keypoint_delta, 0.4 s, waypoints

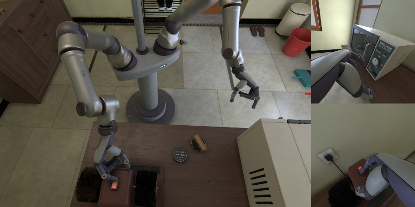R -151 643 93, 56 65 -51, -76 15 -63, 21, tips 16 20 137, 25 80 138, 5 36 98, -11 31 88. L 408 705 417, -27 65 -71, -94 0 35, 51, tips 16 -1 137, 27 -101 138, 5 -37 98, -11 -30 88. Camera 1618, -3 86 51, 100 3 0

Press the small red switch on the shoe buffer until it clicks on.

R501512500503503509496506504t500500500i500503501m500500500r500499499 L500500499504500499495500502t500500500i500500500m500500500r500500500
